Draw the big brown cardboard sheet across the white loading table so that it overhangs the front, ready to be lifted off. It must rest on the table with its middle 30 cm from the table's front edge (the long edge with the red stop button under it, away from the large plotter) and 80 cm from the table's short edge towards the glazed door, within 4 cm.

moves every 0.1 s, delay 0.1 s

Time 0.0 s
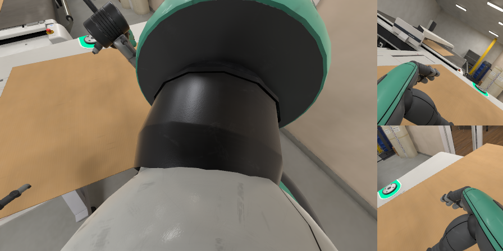C561 R436558364427561531543506590096t515488623i521606624m504606625r487607622l472604602e506598308 L371596258510523597595525484096t515512623i521394624m504394625r487393622l472396602e442575145 E424561

hold
E510495
E535483
E569466
E601450
E622440
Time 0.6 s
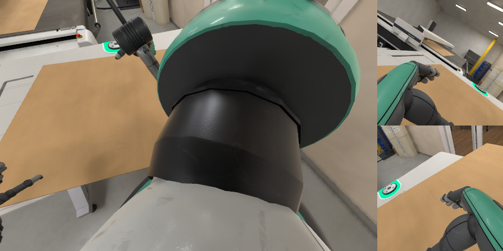C556 R458560372433561543558506582096t515488623i521606624m504606625r487607622l472604602e518599305 L377598277526523594592525469096t515512623i521394624m504394625r487393622l472396602e428576154 E433556

E625439
E610447
E579462
hold
hold
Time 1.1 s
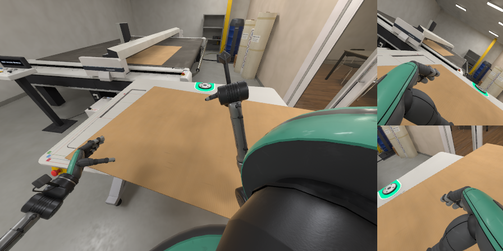C541 R541565370467561572592506538096t515488623i521606624m504606625r487607622l472604602e555605281 L421604333572523566561525425096t515512623i521394624m504394625r487393622l472396602e398582202 E466540

hold
hold
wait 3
Rt505503501i500503499
Rt534524502i501513494m500508499r500503499
Rt557554489i503522488m500522494r499512496l498504497
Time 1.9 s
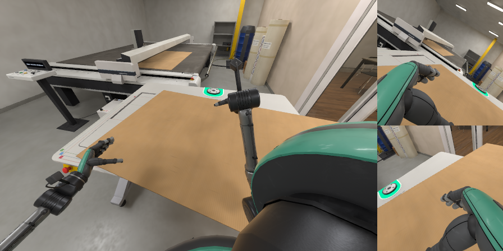C540 R546566368470561573594506534096t519490624i521607624m504607625r487607622l472604602e557605278 L426604336575523563558525422096t515512623i521394624m504394625r487393622l472396602e397582206 E468539

Rt552580469i505531477m500535486r497525488l494507495
Rt514587454m500532484r496527484l491513489
Rt484565462m501521486r497519487l491516486
Rm501512489r498510492l494511489
Ri501505495r499508492
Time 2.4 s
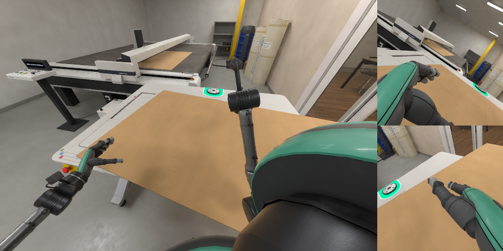C540 R546566368470561573594506534032t565596579i526638604m504648607r483638605l463617592e557605278 L426604336575523563558525422096t515512623i521394624m504394625r487393622l472396602e397582206 E468539

Rt494504498l498503497
R499502504500499499500r499504495l498504494
R498505511500496496500t498501500i500503496
R496512524500491491500i500503496
R493520540501485486500t500501499
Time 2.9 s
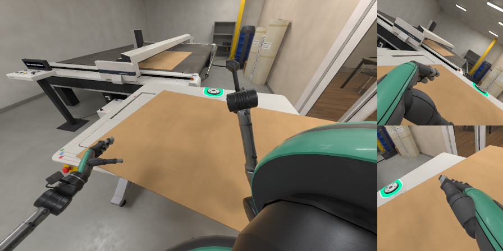C540 R546567371469562572592502538029t556603575i526642599m505653602r482645597l460620588e558605279 L426604336575523563558525422096t515512623i521394624m504394625r487393622l472396602e398582206 E468539

R491526550501481483500i501503496e525493506
R489529553501480482500i500502497e527490511
R489530552502479481500i500503496e525488515
R488531551502479481500t501500500i500502497e521486518
R487533550502479481500i501503496e518483522
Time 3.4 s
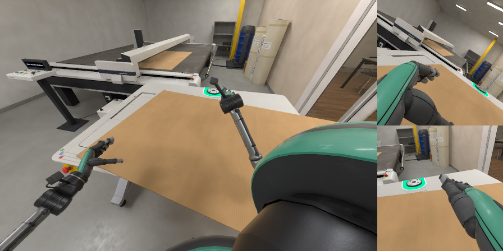C540 R541582396467572561570475567029t556604574i526642599m505653602r482645597l460621588e569601284 L426604336575523563558525422096t515512623i521394624m504394625r487393622l472396602e397582206 E468539

R486533549502479481500t499500500i501502497e515480526
R487535548502479481500i501503496e511479529
R487536548502479481500i500503496e506477532
R488537547502479481500l500502497
R488538546502479481500i500502497
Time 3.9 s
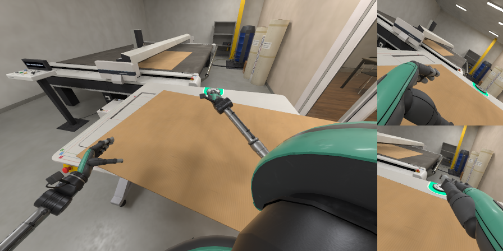C540 R534601422473582551528456585029t555604574i527643598m505653602r482645597l460621588e576590298 L426604336575523563558525422096t515512623i521394624m504394625r487393622l472396602e397582206 E468539

R490536541502481483500
R493530534501484485500
R496521524501488489500
R498513515502492493500i500503496
R499507508
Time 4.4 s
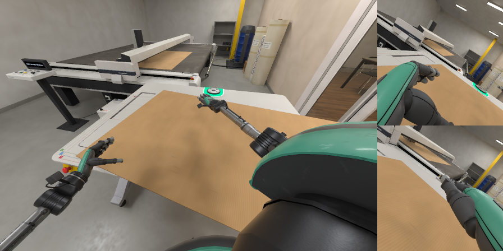C540 R530617439482587545490453588029t555604574i527642599m505653602r482645597l461620588e569576315 L426604336575523563558525422096t515512623i521394624m504394625r487393622l472396602e398582205 E468539

R500502503501499499500
hold
hold
R499500500i500502498 L500499500
R499503500i501503496
R500505500i501502497e499505501 Le498503499
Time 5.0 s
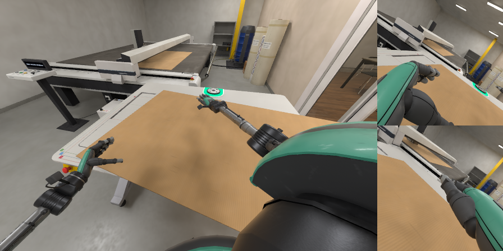C540 R530618441482587546488452587029t555604574i526642599m505653602r482645597l461620588e566574318 L426604336575523563558525422096t515512623i521394624m504394625r487393622l472396602e397582206 E468539

R500508500i501502497e500510500 L500499500e496506499
R500511500i500502497e500515500 Le495509498
R500512500i500502498e500517500 Le494509498
R500515500e500519500 L500498500e493510498
R500517500i500502497e500522500 Le492511498
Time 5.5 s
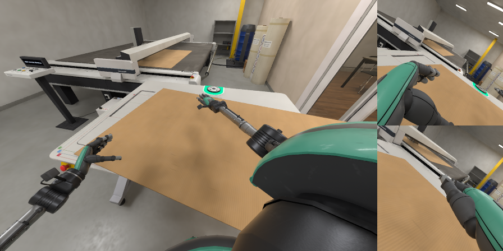C540 R530618440482587546488452587029t555604574i527643598m505653602r482645597l461621588e566575317 L426599335575523563558525422096t515512623i521394624m504394625r487393622l472396602e396580205 E468539

R500519500i500502497e500524500 Le492513498
R500520500i500500499e501525500 Le492513499
R500520500i500499501e501525500 L500498500e491513499
R500521500e501525500 Le491512500
R500522500e500525500 Le491512500
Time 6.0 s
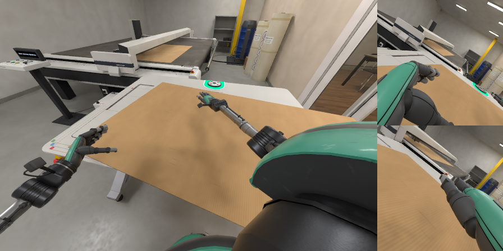C541 R531618438482587546488452587030t555604574i527644596m505653602r482645597l461621588e568576315 L427588333575523563558525422096t515512623i521394624m504394625r487393622l472396602e393576202 E468539

R500522500499500499500e500525500 Le492512500
R500521500e501526500 Le492513501
R500520500500500500500e502527500 Le491513501
R500519500e503527499 Le491513501
R500517500e502526500 L500499501e492512502
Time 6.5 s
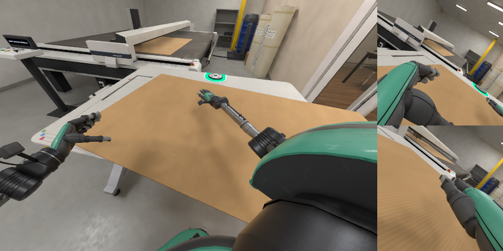C543 R533617435483588545487453587030t555604574i527644597m505653602r482645597l461621588e570577312 L429576330575523562557525422096t515512623i521394624m504394625r487393622l472396602e391570199 E468539

R500516500e502522500 Le493510502
R500514500e501519500 Le494508501
R500510500e501515500 Le495507501
R500508499e500513499 L500500499e496506501
R500506500e500509499 Le498504500
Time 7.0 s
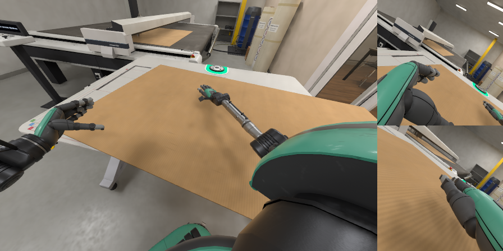C544 R536615432483587546488452587030t555604574i527644597m505653602r482645597l461621588e573578308 L431565328575523562557525422096t515512623i521394624m504394625r487393622l472396602e389565197 E468539

Re499506499 L500501500
R500501500
hold
hold
R500502499
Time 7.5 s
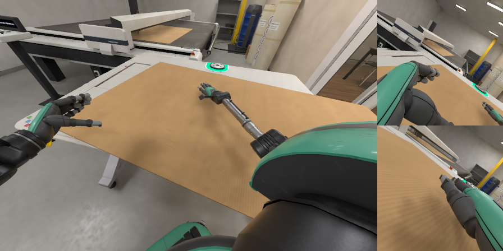C545 R536614431483587546488452587030t555604574i527644597m505653602r482645597l461621588e573579308 L432563327575523562557525422096t515512623i521394624m504394625r487393622l472396602e389564196 E468539

R500507500502499501500l500499500
R500511501503499501500
R500512501503500501500
R499510501l499504495
R500508500502501500500
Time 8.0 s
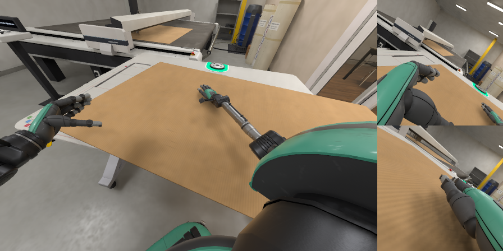C545 R536618431481585549488449585030t555604574i527644597m505653602r482645597l461618591e572579307 L432563327575523562557525422096t515512623i521394624m504394625r487393622l472396602e389564196 E468539

R500505500502500500500
R501506500502500501500
R501505501502500501500
R500505501502500500500
R499505501502500500500
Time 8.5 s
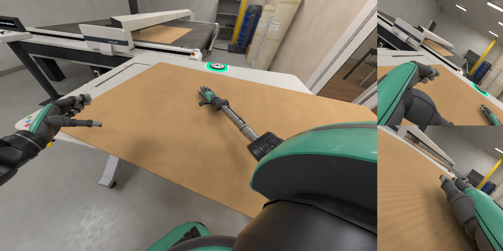C545 R536621432481583552489446583030t555604574i527644597m505653602r482645597l461621588e571581307 L432563327575523562557525422096t515512623i521394624m504394625r487393622l472396602e389564196 E468539

R500506500
R500506500
R497507499501500500500
R491509497501499500500
R482511495501497500500
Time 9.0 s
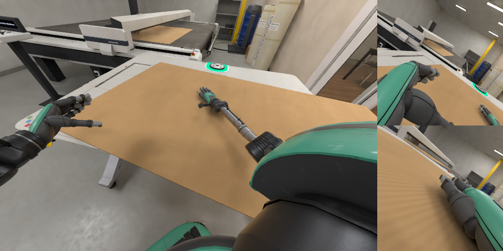C545 R535622432481583552488445583030t555604574i527644597m505653602r482645597l461621588e570581307 L432563327575523562557525422096t515512623i521394624m504394625r487393622l472396602e389564197 E468539

R475511493501496501500
R468510492503496501500
R465510492504495501500
R464510491504495501500
R464511491504495502500
